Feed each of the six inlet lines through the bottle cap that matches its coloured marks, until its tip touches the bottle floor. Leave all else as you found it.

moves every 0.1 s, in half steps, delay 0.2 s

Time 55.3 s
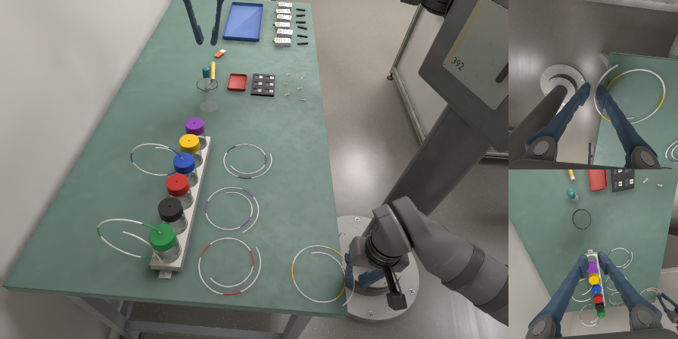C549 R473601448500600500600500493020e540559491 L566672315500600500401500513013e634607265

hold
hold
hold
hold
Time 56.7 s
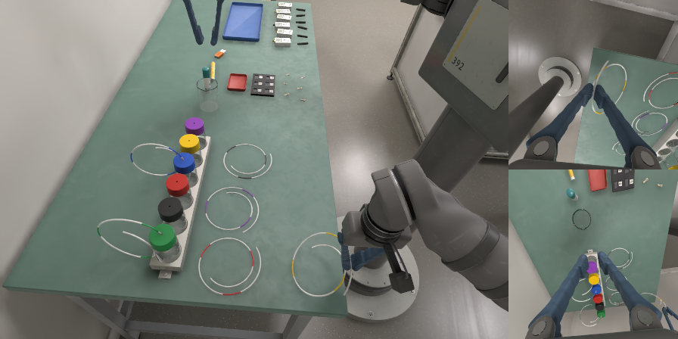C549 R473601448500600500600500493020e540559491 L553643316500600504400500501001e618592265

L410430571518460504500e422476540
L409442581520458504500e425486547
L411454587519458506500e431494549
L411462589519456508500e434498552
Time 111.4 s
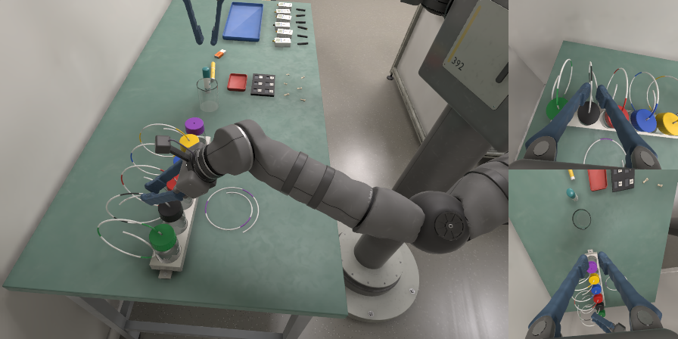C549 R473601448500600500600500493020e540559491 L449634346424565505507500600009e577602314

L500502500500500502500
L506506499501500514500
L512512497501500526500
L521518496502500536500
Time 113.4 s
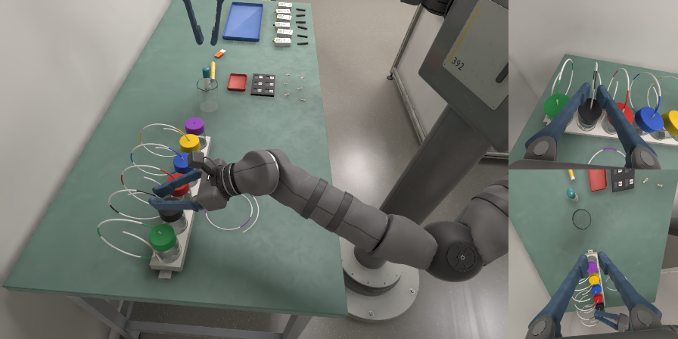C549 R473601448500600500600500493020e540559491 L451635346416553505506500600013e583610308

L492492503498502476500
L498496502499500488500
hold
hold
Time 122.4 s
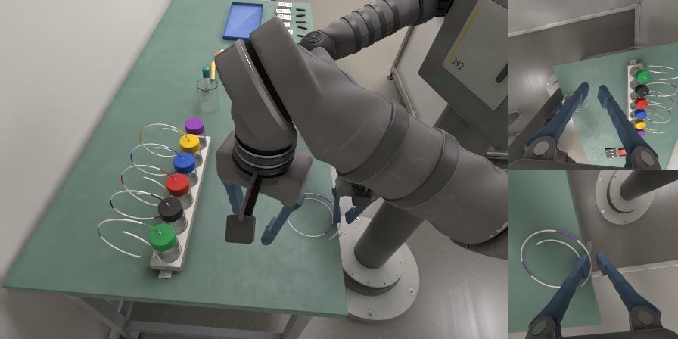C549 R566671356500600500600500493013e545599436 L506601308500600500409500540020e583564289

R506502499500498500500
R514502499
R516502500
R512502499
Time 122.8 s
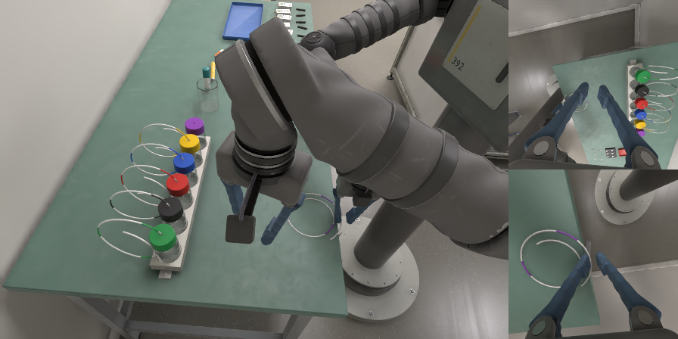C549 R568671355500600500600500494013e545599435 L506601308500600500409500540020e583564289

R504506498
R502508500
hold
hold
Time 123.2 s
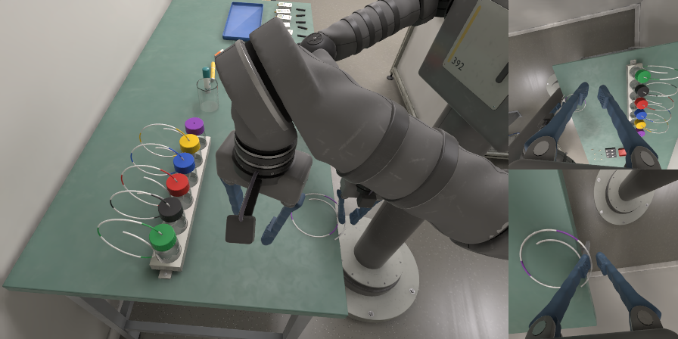C549 R569672355500600500600500494013e545599435 L506601308500600500409500540020e583564289

hold
R498500500500500500487
hold
hold
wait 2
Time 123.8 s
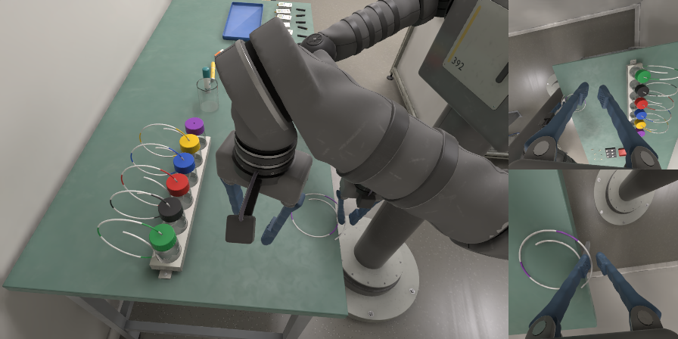C549 R568672355500600500600500494002e545600435 L506601308500600500409500540020e583564289

hold
R492468499
R484434500500498500500
R470402503502494500500
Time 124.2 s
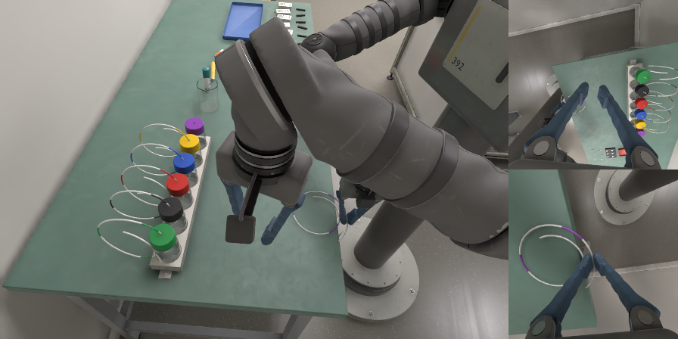C549 R568671355500600500600500494002e545599435 L506601308500600500409500540020e583564289

R459392504504490500500e478424502
R447386505506486499500e480420500
R439384506508482499500e484418500
R430388515510476499500
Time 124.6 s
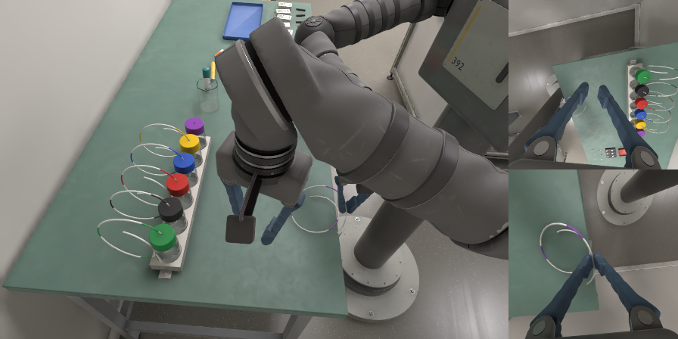C549 R561651356500600502600500500002e541587436 L506601308500600500409500540020e583564289

R421394524512470501500
R412406537514464501500
R403416548516458504500
R398432558516456504500
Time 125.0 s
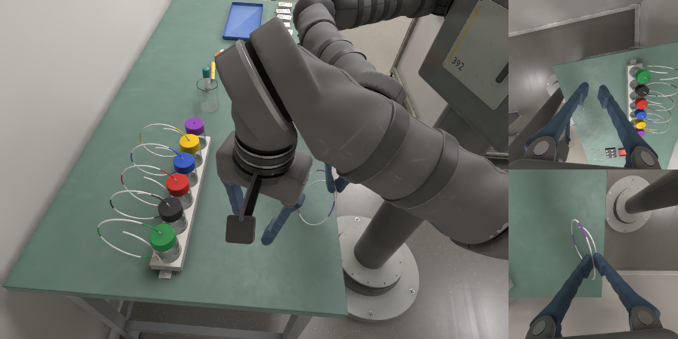C549 R549636359499600507599500515002e538573437 L506601308500600500409500540020e583564289

R397444564516454506500e493470531
R399456568517454508500e492484535
R401462568517454510500
R401466568515454510500
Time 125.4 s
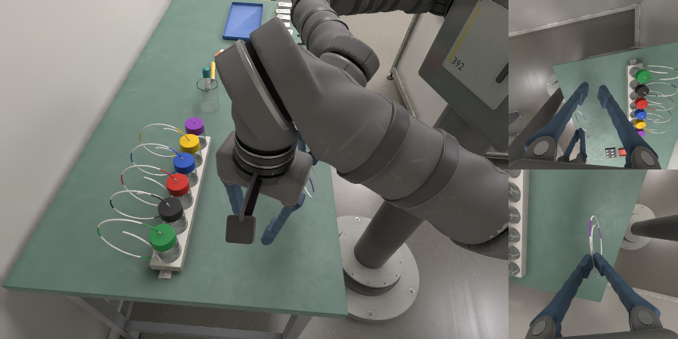C549 R530624371493598516590500544002e537567443 L506601308500600500409500540020e583564289

R398470570515454510500
R398472570513454511500
R400474570513454511500e495504552
R401476568513454513500e495510554
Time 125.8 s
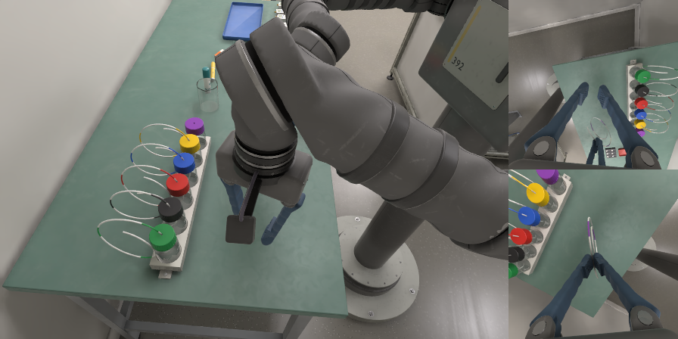C549 R513619383482596520575500566002e536567450 L506601308500600500409500540020e583564289

R399476568513454515500e496518556
R398478570511454515500e498522560
R399480568509454515500e500532562
R399482568509454515500
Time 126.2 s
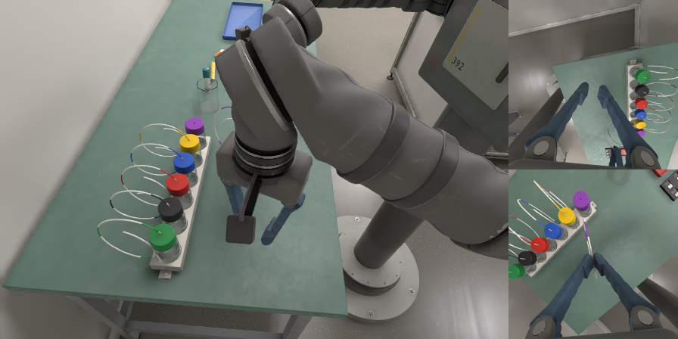C549 R495615394470593520554500584002e535569460 L506601308500600500409500540020e583564289

R399482566508454517500
R399484568506454517500
R395486568504454519500
R387490565504456519500
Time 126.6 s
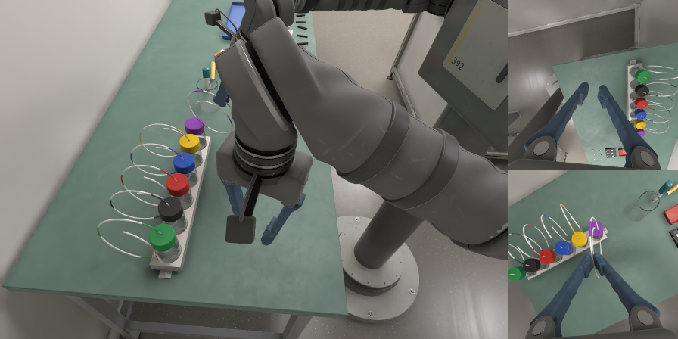C549 R478612406458590514530500595002e536577469 L506601308500600500409500540020e583564289

R382496558502460516500e515554534
R383512544501470512500
R392530529501482510500
R420552514
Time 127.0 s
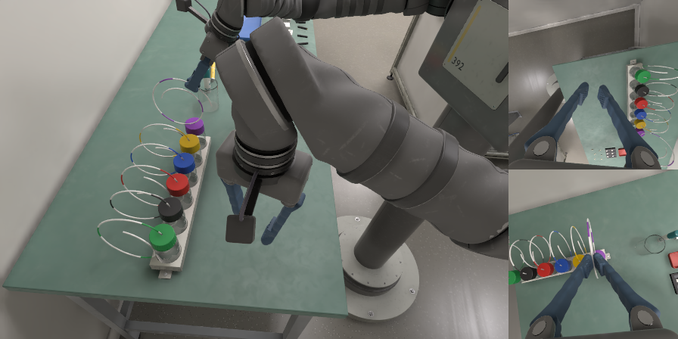C549 R461612414450586505510500599002e538585475 L506601308500600500409500540020e583564289

R451564503
R478568500
R492562499
R498542498
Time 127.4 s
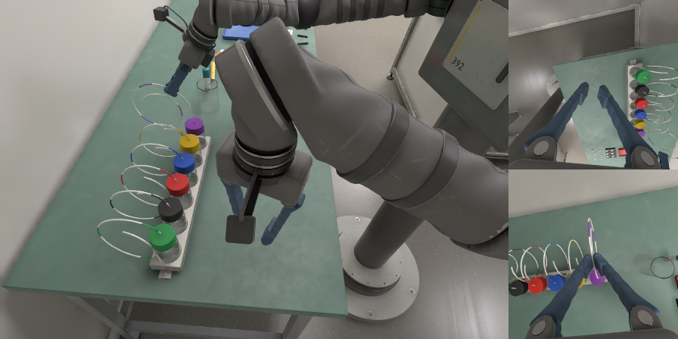C549 R450622416447585504507499600002e538589473 L506601308500600500409500540020e583564289

R500522498498500500500
R502506498
hold
hold
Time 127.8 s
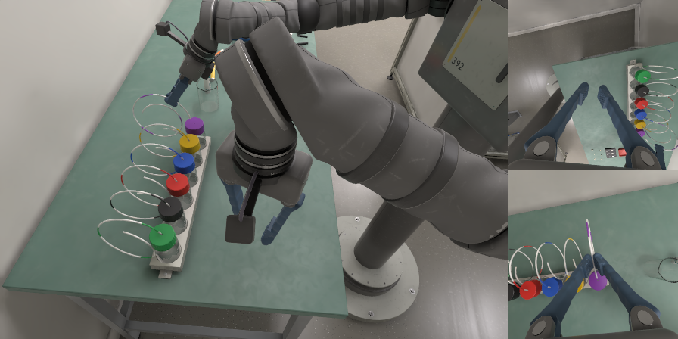C549 R450626416447585504507500600002e539592473 L506601308500600500409500540020e583564289

hold
hold
R502502498
R504506496
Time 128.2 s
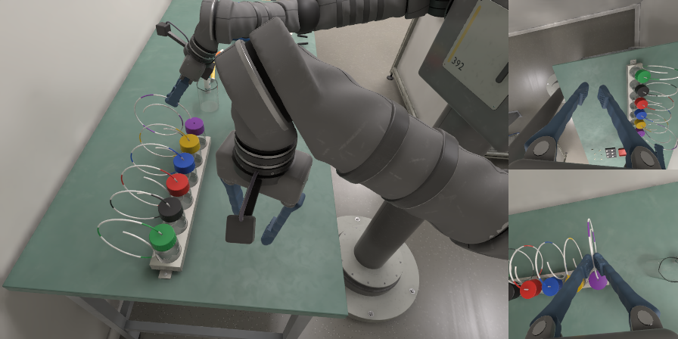C549 R450626416447585504507500600002e539592474 L506601308500600500409500540020e583564289

R506510497
R506510497
R504510498
R504510498
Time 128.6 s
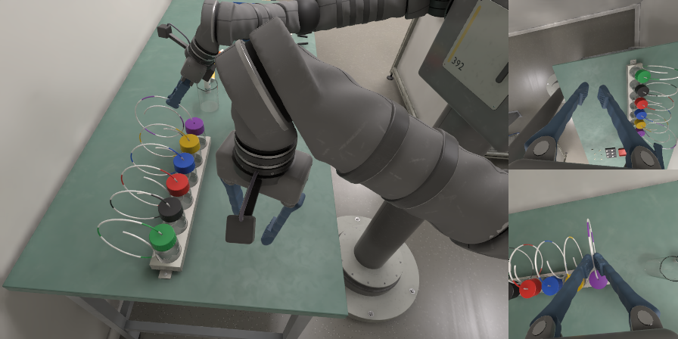C549 R451628416447585504507500600002e539593474 L506601308500600500409500540020e583564289

R502512500
R502512500
R502514500
R502514500
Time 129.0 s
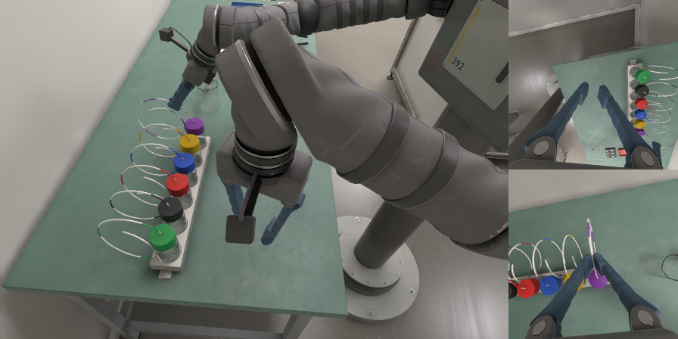C549 R451630416447585504507500600002e540594474 L506601308500600500409500540020e583564289

hold
R500506500
hold
hold
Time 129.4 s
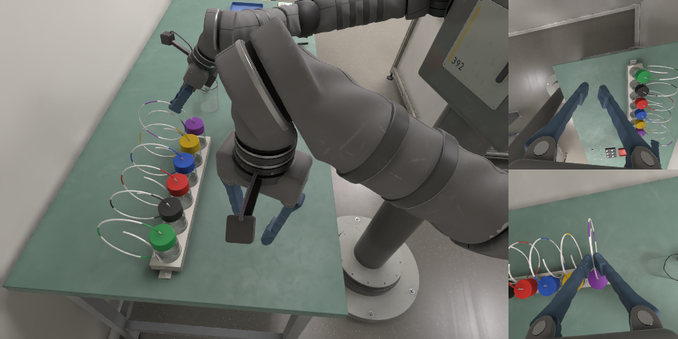C549 R452631416447585504507500600002e540595474 L506601308500600500409500540020e583564289

hold
R506504499501500508500
R514506499502500518500
R518510500502500524500
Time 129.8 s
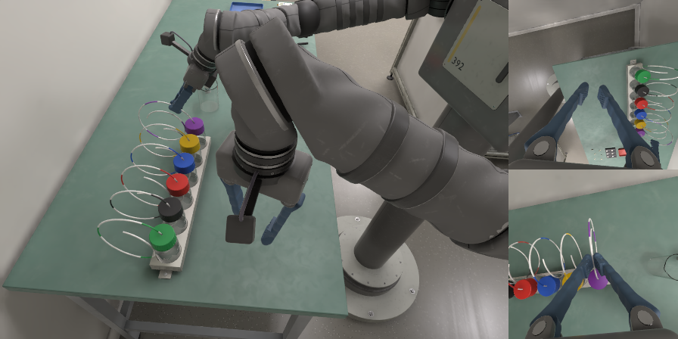C549 R452632415446584504507500600002e540595475 L506601308500600500409500540020e583564289

R520512500501500528500
R518520500503500530500
R518526500502500536500
R518530500502500538500
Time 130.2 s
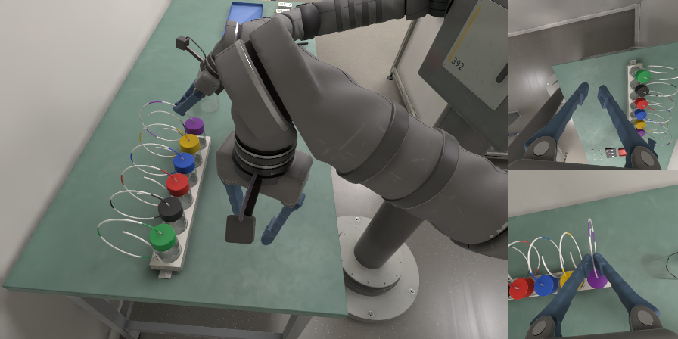C549 R455634415434575505507500600002e543601481 L506601308500600500409500540020e583564289

R518532498502500538500
R514524497501498530500
R508518497502498520511
hold
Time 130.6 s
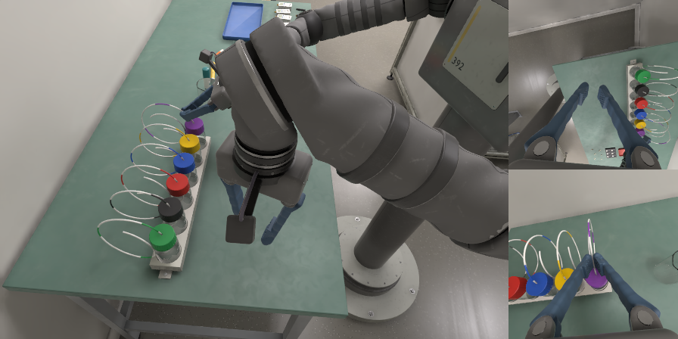C549 R458639415420559506507500600002e548608486 L506601308500600500409500540020e583564289

hold
R500500500
R500498502500500498500
R496488502499502488500
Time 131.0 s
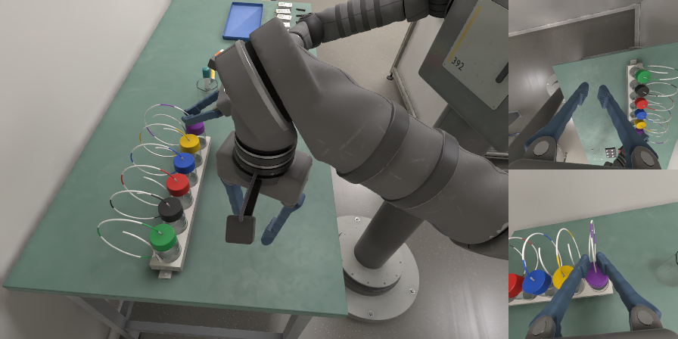C549 R458640415417556505506500600013e549609487 L506601308500600500409500540020e583564289

R490478503498502478500
R482472502497500468500
R478474504498500462500
R472476503496500459500
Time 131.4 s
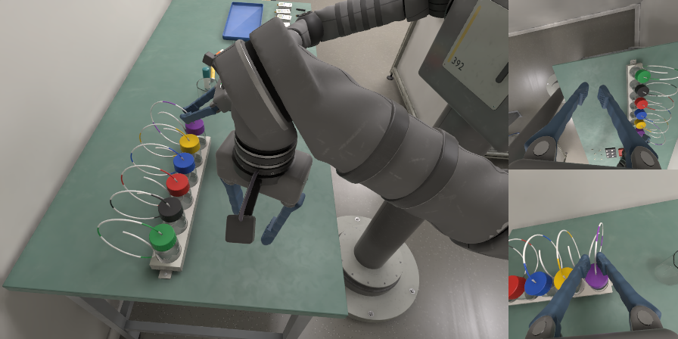C549 R457637416423564506507500600013e547606485 L506601308500600500409500540020e583564289

R468478501496500459500
R466482503496500459500
R466486501498500462500
R474492499497500472500
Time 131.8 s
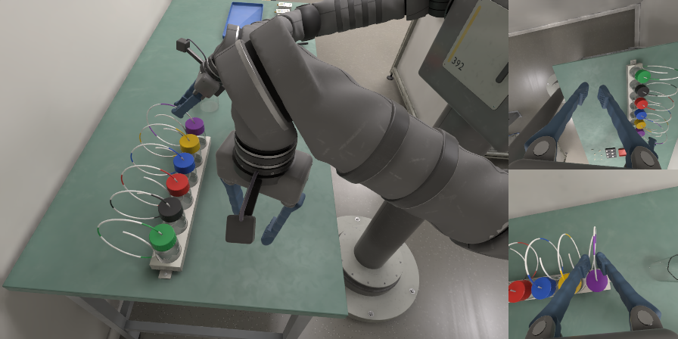C549 R452633416440580504507500600013e541598477 L506601308500600500409500540020e583564289

R484496498498500482500
R494498501
hold
hold
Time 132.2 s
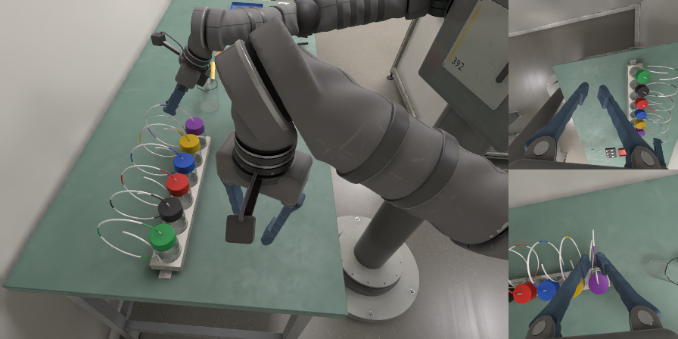C549 R448632416452588503507500600013e539592470 L506601308500600500409500540020e583564289

R500500502500500500487
hold
R500500500
hold
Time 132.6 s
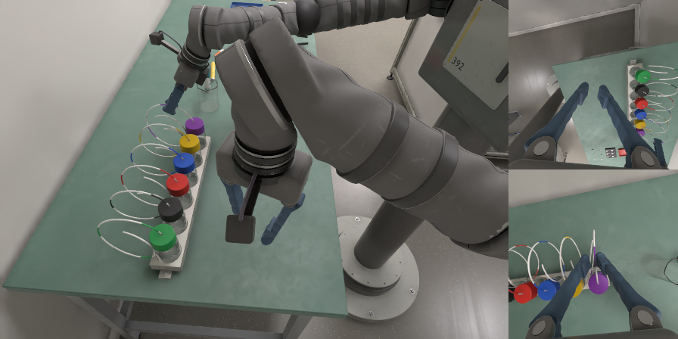C549 R448632416452588503507500600006e539592470 L506601308500600500409500540020e583564289

hold
hold
R500502500502500502500
R508504499502500516500
R518510500503500532500
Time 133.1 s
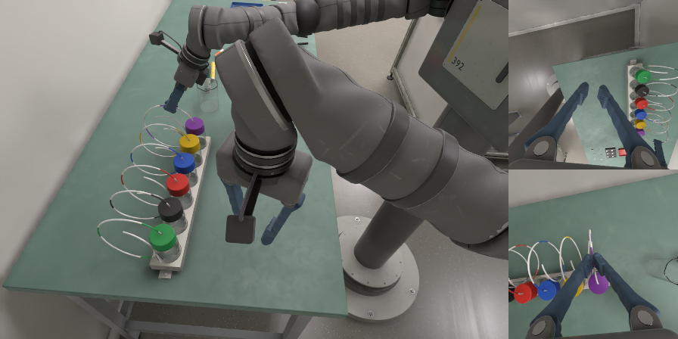C549 R448632416452588503507500600001e539592470 L506601308500600500409500540020e583564289

R528514499504500545500
R530518497503500549500
R531520495503498549500
R530522497503498549500
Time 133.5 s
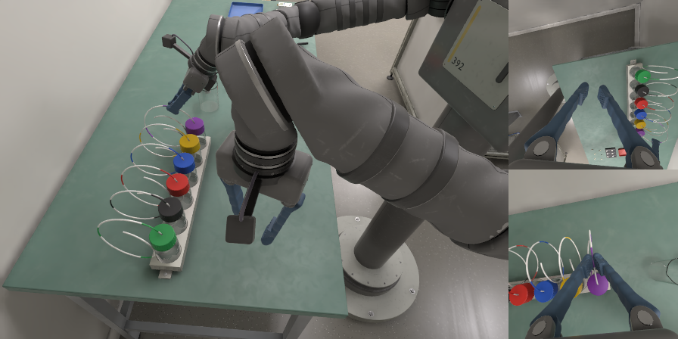C549 R452634416434575505507500600001e543600479 L506601308500600500409500540020e583564289

R528522497503500551500
R526522497503500549500
R521520496502500538500
R514516499501500528500
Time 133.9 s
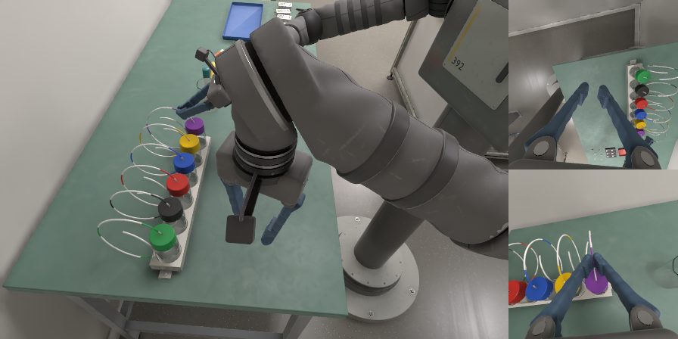C549 R456637416418556506507500600001e548609486 L506601308500600500409500540020e583564289

R508510499500500516500
hold
hold
hold
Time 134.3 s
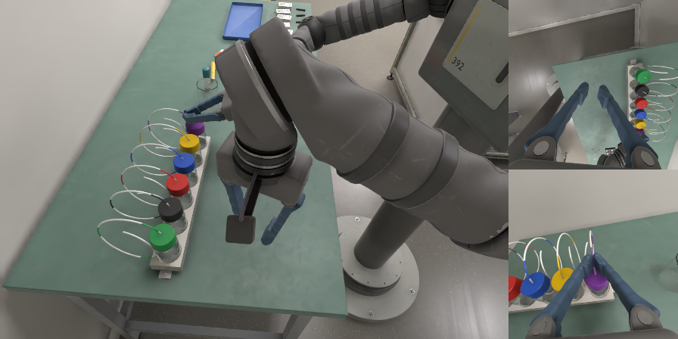C549 R458639415409542506507501600001e551612488 L506601308500600500409500540020e583564289

R500504500500500498519
hold
hold
hold
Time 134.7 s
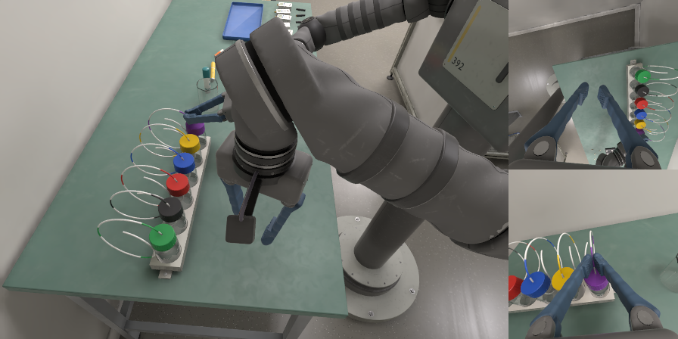C549 R458639415409542506507501600001e551612488 L506601308500600500409500540020e583564289

hold
hold
R502498500
R510488499501500492500
R522478498500500482500
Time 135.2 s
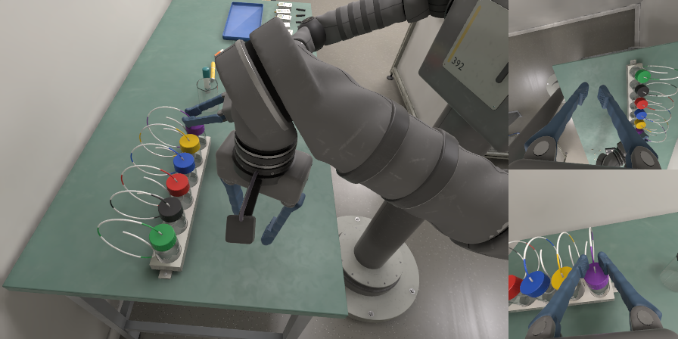C549 R458639415410542506507500600020e551612488 L506601308500600500409500540020e583564289

R530468499499500474500
R534466499497500472500
R524474498498500480500
R514486499499500488500
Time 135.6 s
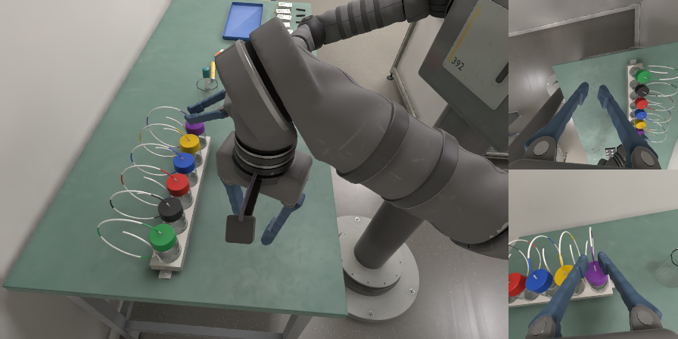C549 R462636415414551506507500600020e550610488 L506601308500600500409500540020e583564289

R504496498
hold
hold
hold
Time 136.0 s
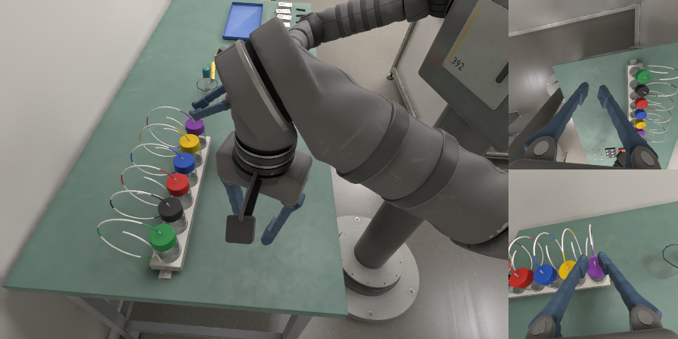C549 R465633415418557505507500600020e549609488 L506601308500600500409500540020e583564289

R526492499501500494500
R553484497499500488537
R574474500498500482500
R580468506498500476540
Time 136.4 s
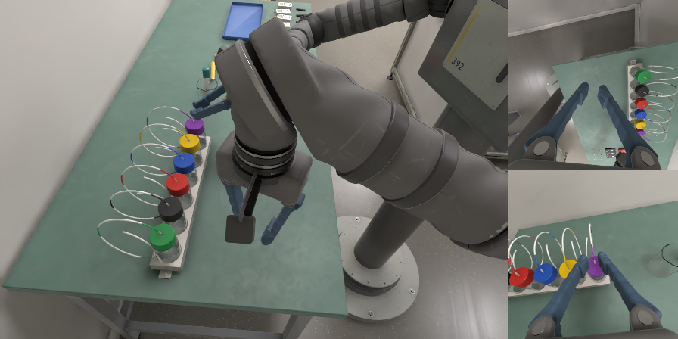C549 R470632415421561505507500600020e549610488 L506601308500600500409500540020e583564289

R575460514499500474540
R570454519499500472540
R564452523499500472540
R556456522501502474540
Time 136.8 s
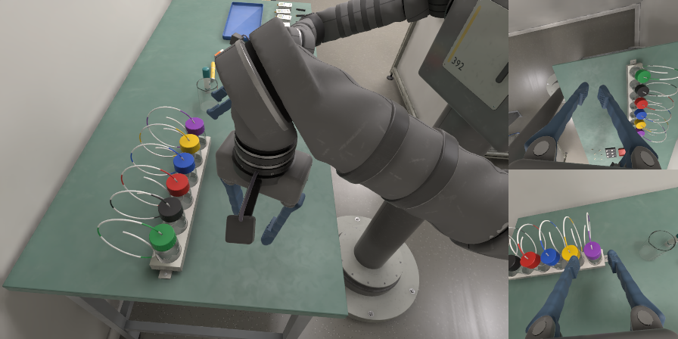C549 R481626416429570504506501600073e550609489 L506601308500600500409500540020e583564289

R539470516500502482535
hold
hold
hold
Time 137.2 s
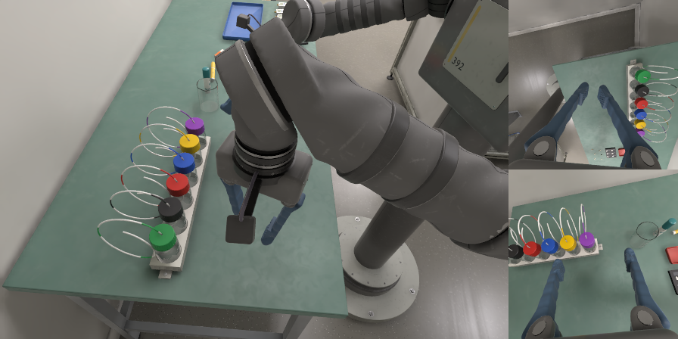C549 R489620419437578504507500600124e548605490 L506601308500600500409500540020e583564289

hold
hold
hold
hold
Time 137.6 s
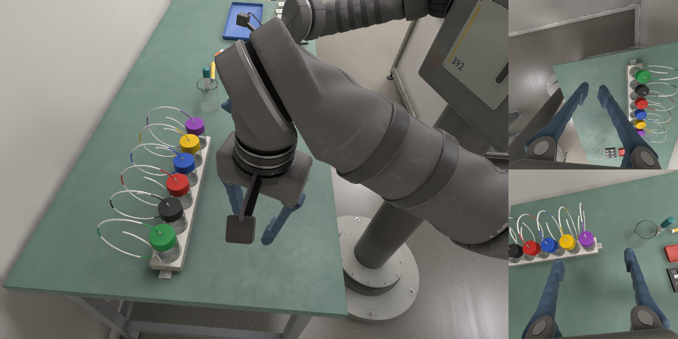C549 R489620419438578504507500600124e548605490 L506601308500600500409500540020e583564289

hold
hold
hold
hold
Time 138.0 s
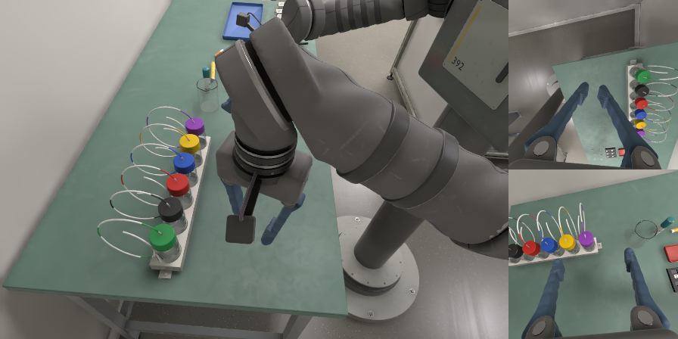C549 R489620419438578504507500600124e548605490 L506601308500600500409500540020e583564289

done
